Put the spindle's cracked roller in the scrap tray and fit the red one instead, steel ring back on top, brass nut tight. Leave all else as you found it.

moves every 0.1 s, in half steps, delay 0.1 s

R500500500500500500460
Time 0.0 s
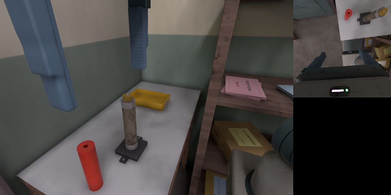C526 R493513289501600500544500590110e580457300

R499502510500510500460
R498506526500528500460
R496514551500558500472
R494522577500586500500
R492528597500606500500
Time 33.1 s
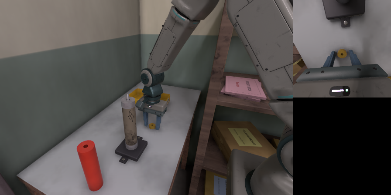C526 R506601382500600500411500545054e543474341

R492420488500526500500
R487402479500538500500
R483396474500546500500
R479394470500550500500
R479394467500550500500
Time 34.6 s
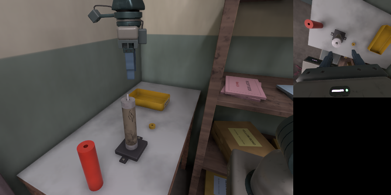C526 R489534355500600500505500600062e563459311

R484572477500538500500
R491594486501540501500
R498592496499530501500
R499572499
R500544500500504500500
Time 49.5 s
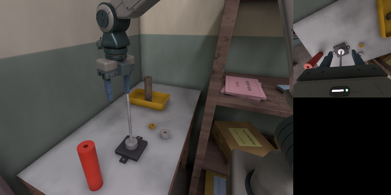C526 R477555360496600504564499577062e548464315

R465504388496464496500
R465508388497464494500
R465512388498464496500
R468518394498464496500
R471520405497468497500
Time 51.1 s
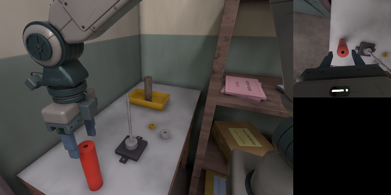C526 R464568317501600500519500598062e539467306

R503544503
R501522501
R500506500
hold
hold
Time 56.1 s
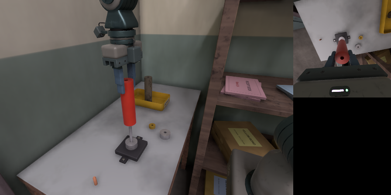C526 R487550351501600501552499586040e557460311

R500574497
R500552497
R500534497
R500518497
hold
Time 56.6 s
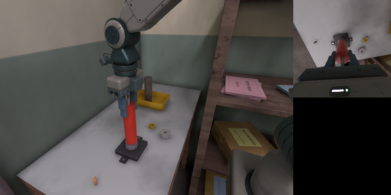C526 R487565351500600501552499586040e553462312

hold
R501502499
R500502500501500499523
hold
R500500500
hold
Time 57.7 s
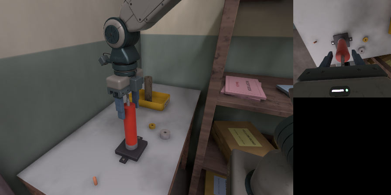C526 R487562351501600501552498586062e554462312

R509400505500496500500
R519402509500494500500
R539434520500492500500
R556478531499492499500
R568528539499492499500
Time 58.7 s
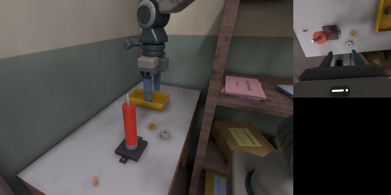C526 R509559363500600501540499592062e566459312

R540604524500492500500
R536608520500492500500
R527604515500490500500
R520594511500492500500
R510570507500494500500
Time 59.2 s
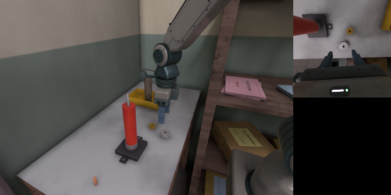C526 R518585368500600500533500594062e554463322

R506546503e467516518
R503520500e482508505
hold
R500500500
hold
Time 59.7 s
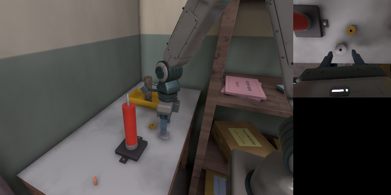C526 R519593368500600500531500595062e550465324

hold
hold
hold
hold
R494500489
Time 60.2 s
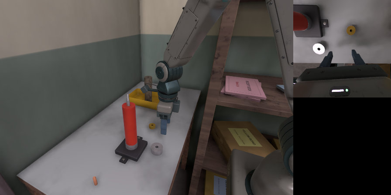C526 R519593368500600500531500595062e550465324

R486498474
R476498450
R468496432
R463496425
R466500430
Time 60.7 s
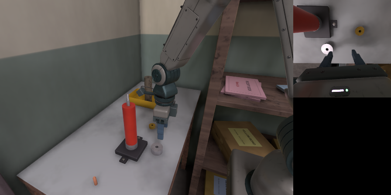C526 R515593359500600500531500595062e550464320

R479516455
R489532479
R497546494
R500548500
R501536501
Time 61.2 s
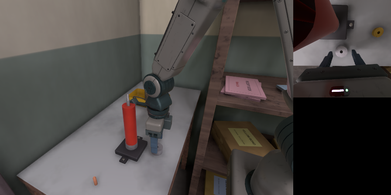C526 R510600349500600500532500595062e543467319

R501520501
hold
hold
hold
R500500500500498500467
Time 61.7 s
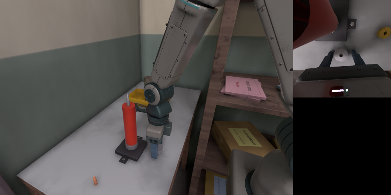C526 R510603349500600500531500595062e541468320

hold
hold
hold
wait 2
R500486500
R500466500
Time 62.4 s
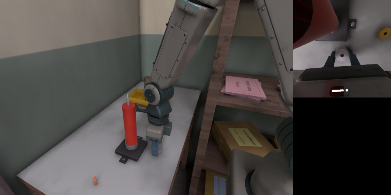C526 R510603349500600500531500595042e542468320

R499434499500498500500
R497406500500496500500
R493386502500494500500
R490380505500492500500
R486380506500492500500
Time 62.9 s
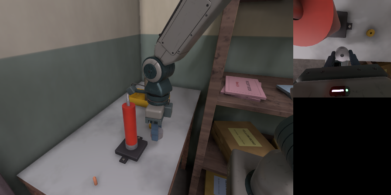C526 R509580350500600500527500596042e559460311

R482380508500492500500
R478382509501492499500
R471384511501490499500
R465386514499492499500
R457392517499492499500
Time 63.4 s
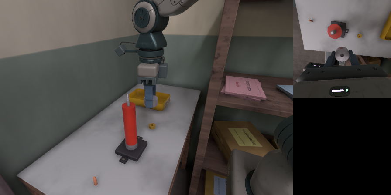C526 R503550352500600501519499598042e570458307

R444406522500492500500
R436426525500492500500
R443454523
R458480518500496500500
R479494508
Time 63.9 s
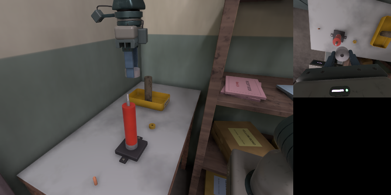C526 R489533357501600500514500599042e561459310

hold
R500500500
hold
hold
R498504487
R496510475
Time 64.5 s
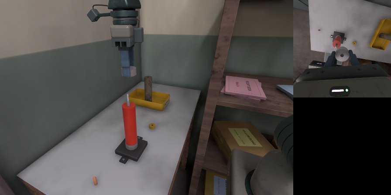C526 R488534358501600500513500599042e561460310

R493526466
R493542469
R495552479
R500552489
R501542496
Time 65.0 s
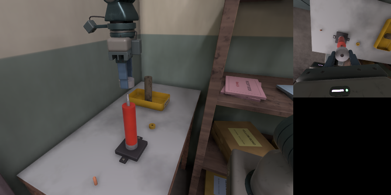C526 R487541351501600500513499599042e560460309

R500530500
R500514500
R500504500
hold
hold
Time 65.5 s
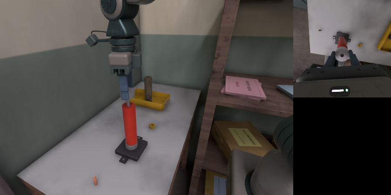C526 R487548351501600500513499599042e559460310

hold
R500506500
R500516500
R500526500
R500532500
R500532500
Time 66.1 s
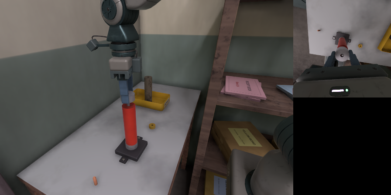C526 R487553351501600501513499599042e557460310

R501530499
R501518499
hold
hold
R500502500500500500500
R500502500500500500520
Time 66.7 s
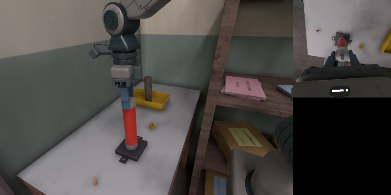C526 R487556351500600500514500599042e556461311

hold
hold
hold
R500496500
R500486500
R500468500500498500484
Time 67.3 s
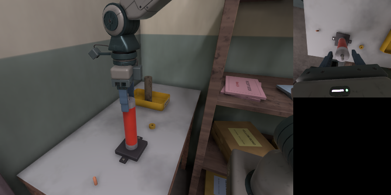C526 R487557351500600500513500599062e556461311

R503438503500486500500
R506418508500474500500
R515430522500468500500
R523462537500464500500
R532514554500458500500
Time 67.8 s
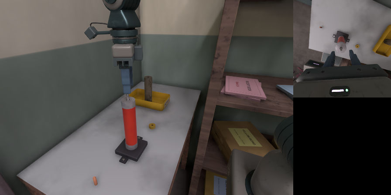C526 R489542354500600500496500600046e562459310

R538556562500452500500
R538586562501448499500
R536596558501446499500
R533602553501446499500
R532604551500446500500
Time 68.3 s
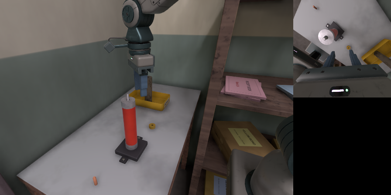C526 R497556367500600500458500591046e558461315

R529606548500444500500e456524544
R529606546500444500500
R524604539501446499500
R521596533500452500500
R515572522500464500500
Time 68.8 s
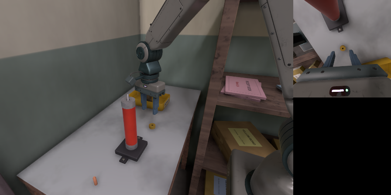C526 R505585380500600500419500558046e546469331

R509546511501476501500
R503520503
hold
R499500501500500500500
hold
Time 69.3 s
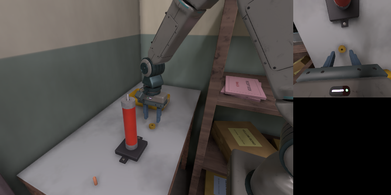C526 R506593382500600500411500545046e544471334

R500500500
R500506500
R501520499
R501536499
R500546500
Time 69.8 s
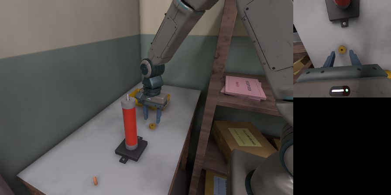C526 R506596382500600500411500545046e542473336

R500542500
R500528500
R501512499
hold
R500500500
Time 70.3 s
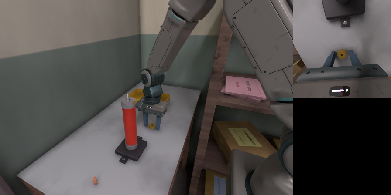C526 R506603382500600500411500545046e540476339

R499500501500500500471
hold
R500500500
hold
hold
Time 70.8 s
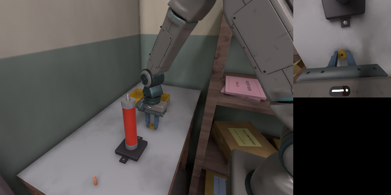C526 R506603382500600500411500545027e540476339

hold
R500484500
R500466500500496500500
R499434499500482500500
R500408497500466500500
R497388494500454500500
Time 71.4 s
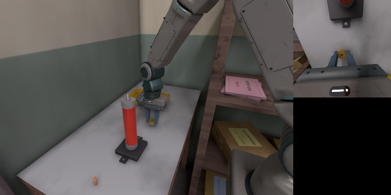C526 R506592381500600500406500534027e546470335

R495382490499450499500
R489382482500446497500
R488382475501446499500
R483386462500446500500
R478392453499446499500
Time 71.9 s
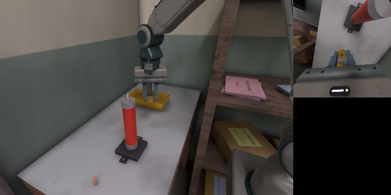C526 R504562376500600501401500489027e560462323

R469404439499446499500
R463418425500446500500
R460438414500450500500
R460460414499454499500
R468480432497464500500
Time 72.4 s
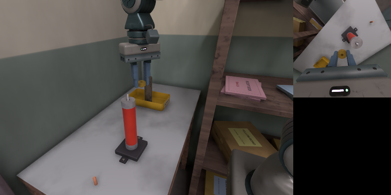C526 R495543357501600501416501446027e566459313

R479492455497476500500
R489498479
R496500493
hold
hold
R489502500
